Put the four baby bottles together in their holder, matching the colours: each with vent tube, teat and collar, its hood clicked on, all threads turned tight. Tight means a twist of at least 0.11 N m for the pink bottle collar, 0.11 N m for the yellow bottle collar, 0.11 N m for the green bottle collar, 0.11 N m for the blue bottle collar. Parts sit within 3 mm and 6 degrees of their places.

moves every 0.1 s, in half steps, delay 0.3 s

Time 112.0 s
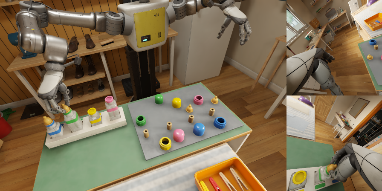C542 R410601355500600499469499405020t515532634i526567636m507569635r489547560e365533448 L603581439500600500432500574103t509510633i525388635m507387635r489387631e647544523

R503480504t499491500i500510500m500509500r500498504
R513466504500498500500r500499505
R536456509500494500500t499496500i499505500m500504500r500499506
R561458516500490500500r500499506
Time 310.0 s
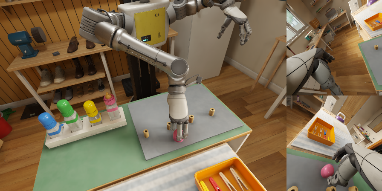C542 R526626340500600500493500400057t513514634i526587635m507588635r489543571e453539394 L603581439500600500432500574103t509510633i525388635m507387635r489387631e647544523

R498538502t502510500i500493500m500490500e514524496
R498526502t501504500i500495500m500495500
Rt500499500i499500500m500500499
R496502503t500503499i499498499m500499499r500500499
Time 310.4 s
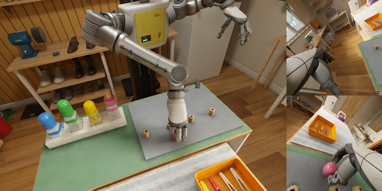C542 R526634340500600500493500400044t514521634i526580635m507581635r489543571e455542393 L603581439500600500432500574103t509510633i525388635m507387635r489387631e647544523

Rt500509498i499497499m500497499r500500497
Rt501511498i500495499m500495499
R498496502t500509499r500500497
R498486502t500509499i500494500r500500497
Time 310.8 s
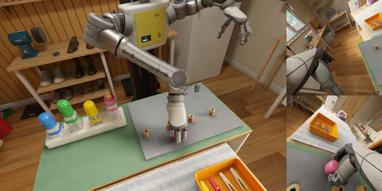C542 R526637340500600500493500400040t514522634i525578635m507579635r489543570e455543393 L603581439500600500433500574103t509510633i525388635m507387635r489387631e647544523

R496470503t500510498m500495499r500500497
R487446506498500500500t500510498m500494499r500500497
R474426514496502501500t500511498i499494499r500501497
R456420522494502501500t500510498r500501497
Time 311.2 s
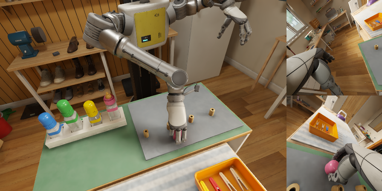C542 R526636340500600500493500400038t514524634i526578635m507578635r489543567e455543393 L603581439500600500432500574103t509510633i525388635m507387635r489387631e647544523

R441422528494504501500t500510498
R430428531494504501500t500511498r500501498
R424436534492504503500t500511498
R420444535492502503500t500511498r500501499
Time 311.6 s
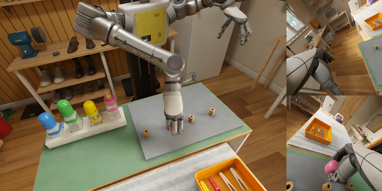C542 R521622343500600496492496400037t514524634i526577636m507577635r489544563e448533395 L603581439500600500433500574103t509510633i525388635m507387635r489387631e647544523

R416448537494504503500t500511498r499502499
R412452540494504503500t500510498e422466536
R412454540494504501500t500510498
R412456540494504501500t500511498
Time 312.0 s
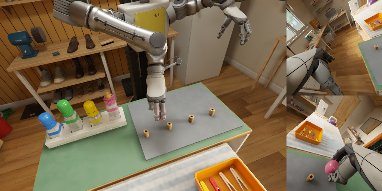C542 R505608349499600490490490401037t514524634i526577636m507577635r489545561e431523401 L603581439500600500432500574103t509510633i525388635m507387635r489387631e647544523

R412456540492504503500t500511498
R412456540492504503500t500511498
R412456540494504503500t500511498
R410460540494504503500t500510498
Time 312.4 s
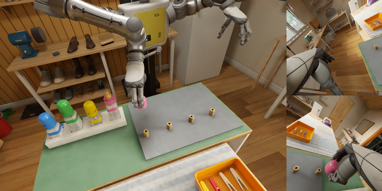C542 R487598357499599485487485402037t514524634i526577636m507577635r488547560e413517410 L603581439500600500433500574103t509510633i525388635m507387635r489387631e647544523

R410464540494504503500t499510498
R420478535494502501500t499511498
R435492529496502501500t499511498
R460508519498502502500t499511498
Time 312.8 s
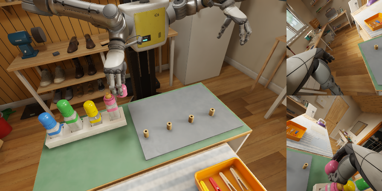C542 R468589365497598479485479403037t514524634i526577636m507577635r488547560e393517422 L603581439500600500433500574103t509510633i525388635m507387635r489387631e647544523

R483518508t499511498
R497514504t499511498
Rt499510498
Rt499510498
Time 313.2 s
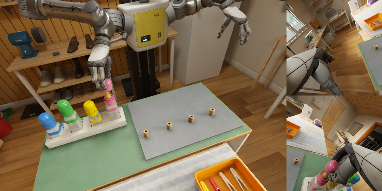C542 R454588371496597476483475404037t514524634i526577635m507577635r488547560e379524433 L603581439500600500432500574103t509510633i525388635m507387635r489387631e647544523

Rt499511498
Rt499511498
Rt499511498
Rt499510498
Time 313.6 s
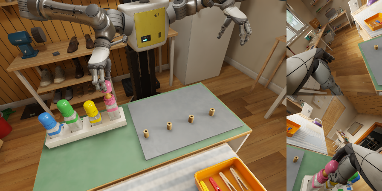C542 R453589371496597476483476404037t514524634i526577635m507577635r488547560e379524433 L603581439500600500433500574103t509510633i525388635m507387635r489387631e647544523

R502498502t499510498
Rt499511498
Rt499511498
Rt499510498
Rt499510498
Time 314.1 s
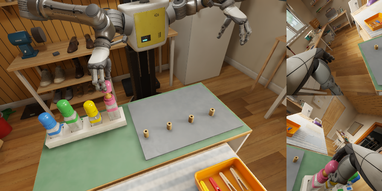C542 R454589371496597476483476404037t514524634i526577635m507577635r488547560e379524433 L603581439500600500432500574103t509510633i525388635m507387635r489387631e647544523

R501512504t499510498
R499534506t499511498e511496489
R499540506t499511498
R500528502t499511498
R498516498t499511498
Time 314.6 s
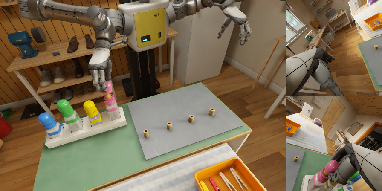C542 R454591371496597476483476404037t514524634i526577635m507577635r488547560e379524432 L603581439500600500432500574103t509510633i525388635m507387635r489387631e647544523

R497506494500500498500t499511498
R497502492510500497500t499511498
R497504490524500497500t499511498m500495499
R497506490532500496500t499511498
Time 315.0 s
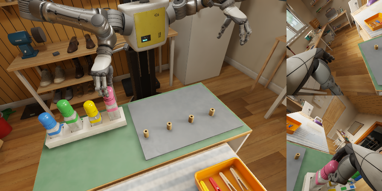C542 R453597371496597476483476404038t514523634i526577636m507577635r488547560e381524430 L603581439500600500433500574103t509510633i525388635m507387635r489387631e647544523

R499506494529500494500t499511498
R499506496522500495500t499511498
Rt499511498
Rt499511498
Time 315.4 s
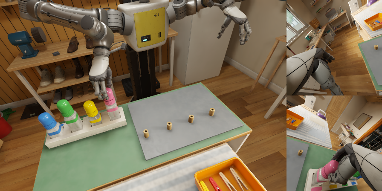C542 R453598369499600496483496402038t514523634i526577636m507577635r488547560e381524430 L603581439500600500432500574103t509510633i525388635m507387635r489387631e647544523

Rt499511498i500495499
Rt499512498
Rt499506499i500497499m500498499
Rt500499500i499500500m500499500
Ri499501500m500501500
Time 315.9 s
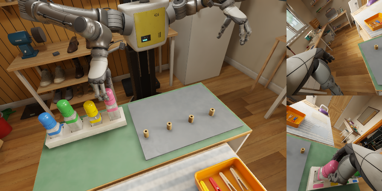C542 R453598369500600500483500402038t514523634i526577635m507577635r488547560e381524430 L603581439500600500432500574103t509510633i525388635m507387635r489387631e647544523

hold
Rt500499500i500501500m500501500
Ri500502500m500502500
Rt500498500i500503500m500503500
hold
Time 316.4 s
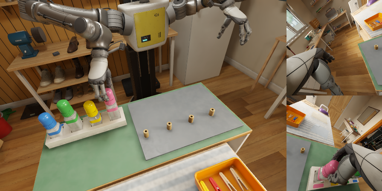C542 R453599369500600500483500402042t514521634i526578635m507579635r488547560e381524430 L603581439500600500433500574103t509510633i525388635m507387635r489387631e647544523

Rt500499500i500502500r500498504
Rm500501500r501497507
R501492504i500501500r501497507
R501484504r500499506
R501472504r500500504
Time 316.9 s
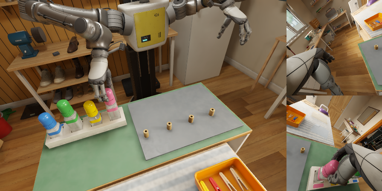C542 R453599369500600500483500402047t513519634i526582635m507582635r489545564e381524430 L603581439500600500432500574103t509510633i525388635m507387635r489387631e647544523

R503460504r500500503
R503458504t501504500i500497500m500497500
R500466502t501505500i500495500m500495500
R500478502i500495500
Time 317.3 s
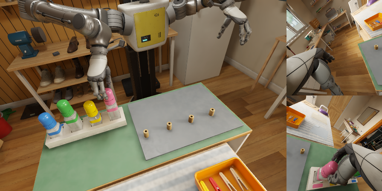C542 R453594369500600500483500402047t513519634i526582635m507582635r489544570e380524431 L603581439500600500432500574103t509510633i525388635m507387635r489387631e647544523

Rt501504500i500495500m500495500
Rt501504500i500496500m500496500
Rt501505500i500495500m500495500
Ri500495500m500495500
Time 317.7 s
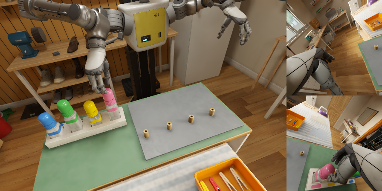C542 R454589369500600500483500402038t514523634i526577635m507577635r489544571e380523432 L603581439500600500432500574103t509510633i525388635m507387635r489387631e647544523

Rt501503500i500495500m500495500
Rt501503500
Rt501504500
Rt500502500i500498500m500499500
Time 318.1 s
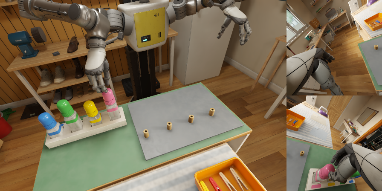C542 R454589369500600500483500402026t515528634i526571635m507571635r489544571e380523432 L603581439500600500432500574103t509510633i525388635m507387635r489387631e647544523

R500500502t500506499i500496499m500496499r500500498
R500506502t500501500i500501500m499500500r500500501
R500514502i500502500m500501500r500500501
R500518502
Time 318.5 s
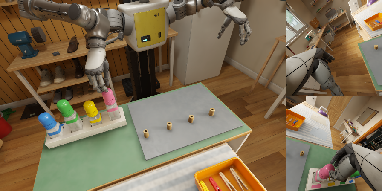C542 R454589369500600500483500402018t516533634i526567635m507568635r489544571e380523432 L603581439500600500433500574103t509510633i525388635m507387635r489387631e647544523

R499522504
R499526504
R499530504m500505503e507498493
R496532503t500505499i500498500m500503503r500500499e507498493
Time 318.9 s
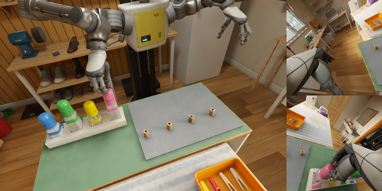C542 R454592369500600499483499402018t516533634i526569635m507565632r489544572e380524431 L603581439500600500432500574103t509510633i525388635m507387635r489387631e647544523

R496528503t500507498i500497499m500502503r500500497
R496516503t500506499
R496504503t500506499r500500497
R496492503t500503499i499501500m500502503r500500499
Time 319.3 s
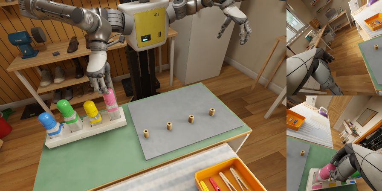C542 R454592369500600499483499401018t516533634i526568635m507567631r489544570e380523431 L603581440500600500432500574103t509510633i525388635m507387635r489387631e647544523

R499484504t499498500i500504501m500504503r500500502
R499486504t498490501i500509501m500508502r500500503
Rt498486501i500511500m500510501r500500503
Rt498487500i500511500m500510500
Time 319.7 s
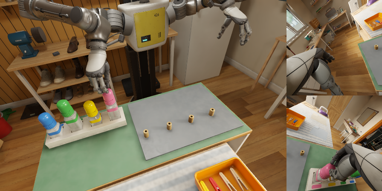C542 R454591369500600500483500401017t516536633i525568635m507569634r489544568e380523432 L603581439500600500432500574103t509510633i525388635m507387635r489387631e647544523

Rt499492500m500507500
R500498502
hold
hold
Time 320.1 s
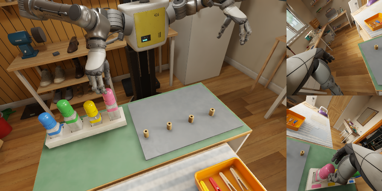C542 R454590370500600500483500402044t514521634i525581635m507581635r489544571e380523432 L603581439500600500432500574103t509510633i525388635m507387635r489387631e647544523

Rt500499500i500501500m500501500
R500506502i500502500
R500516502t500499500
R500530502
R499538504
R501532504
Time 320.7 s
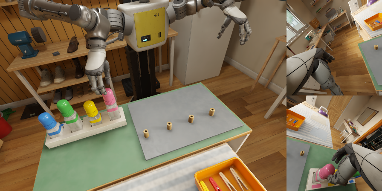C542 R454590370500600500483500402048t513519634i526583635m507583635r489544571e380523432 L603581439500600500433500574103t509510633i525388635m507387635r489387631e647544523

R501522504
R501510504
hold
hold
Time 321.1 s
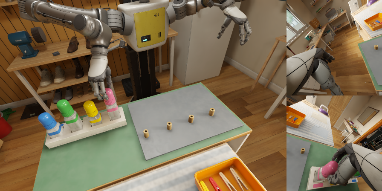C542 R454598370500600500483500402049t513518634i526584635m507583635r489544571e381524430 L603581439500600500432500574103t509510633i525388635m507387635r489387631e647544523

R500498502t500502500i500499500m500499500
Rt501505500i500495500m500496500
hold
Rt501504500i500495500m500496500
Rt500499500i500496500m500501500
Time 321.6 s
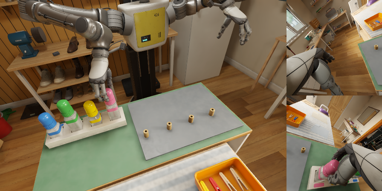C542 R454599370500600500483500402048t513519634i526584635m507583635r489544571e381524430 L603581439500600500433500574103t509510633i525388635m507387635r489387631e647544523

Rt500502500i500499500m500499500
Rt500507499i500499500m500497499r500500498
Rt501512498i499497499m500495499r500500497
Rt501511498i499496499r500500497
R500492502t501511498i499494499m500494499r500500497
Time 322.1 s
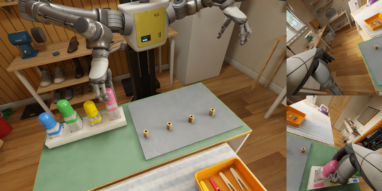C542 R454599370500600500483500402041t514522634i526578635m507580635r489544571e381524430 L603581439500600500432500574103t509510633i525388635m507387635r489387631e647544523

R500486502t500510498r500500497
Rt500510498r500500497
Rt500510498r500501497
Rt500510498r500501497
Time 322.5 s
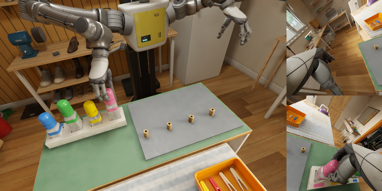C542 R454599370500600500483500402039t514524634i525579635m507579635r489544568e381524430 L603581439500600500432500574103t509510633i525388635m507387635r489387631e647544523

Rt500511498r500501497
Rt500511498r500501497
R500500502t500511498
R500504502t500511498r500501499
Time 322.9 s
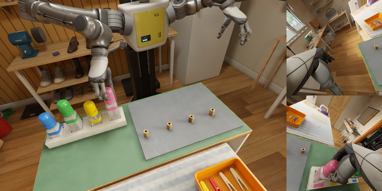C542 R454598370500600500483500402039t514524634i525578635m507579635r489544564e381524430 L603581439500600500433500574103t509510633i525388635m507387635r489387631e647544523

R499506504t500511498r500501499
R499504504t500508499i500496500m500496499
R500500502t500503500i500499500m500499500
R500496502t500499500i500501500m500501500r500499501
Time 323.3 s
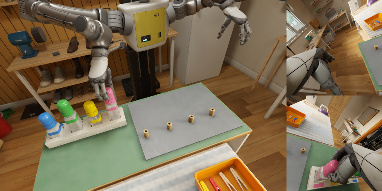C542 R454599370500600500483500402039t514524634i525578635m507579635r489546561e381524430 L603581439500600500432500574103t509510633i525388635m507387635r489387631e647544523

R500496502
Ri500501500m500501500
Rt500499500i500501500m500501500
R500496502t500497500i500503500m500503500
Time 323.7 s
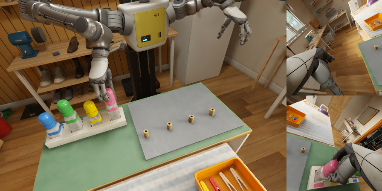C542 R454599370500600500483500402041t514522634i526579636m507580635r489546561e381524430 L603581439500600500432500574103t509510633i525388635m507387635r489387631e647544523

R500486502t499494500i500505500m500505500r500499503
R503472504r500499506
R515452504i500503500r500499506e508480501
R527434503i500501500m500500499r500499506
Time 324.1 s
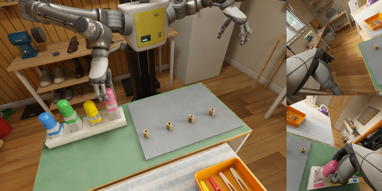C542 R454598370500600500483500402048t513519634i526583636m507584635r489545562e381524430 L603581439500600500432500574103t509510633i525388635m507387635r489387631e647544523

R541422503t499497500i500504500m500503500
R551420503t499494500i500507500m500507500r500500503
R559420502t499491500i500509500m500510500
R559424502t498490500i500510500m500510500
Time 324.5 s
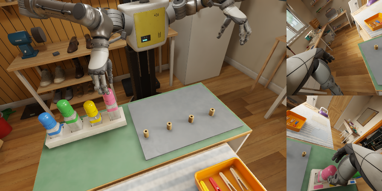C542 R459585370500600500483500402054t513516634i526586636m507586635r489543570e384520429 L603581439500600500432500574103t509510633i525388635m507387635r489387631e647544523

R555438503
R549456504e546466484
R533484502
R516504502
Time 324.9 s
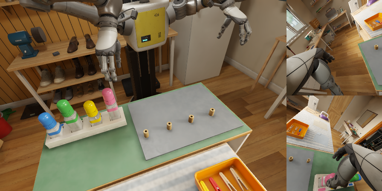C542 R471570370500600500483500402077t511505634i526598636m507598635r489544571e393512425 L603581439500600500432500574103t509510633i525388635m507387635r489387631e647544523

R504508501
hold
hold
hold
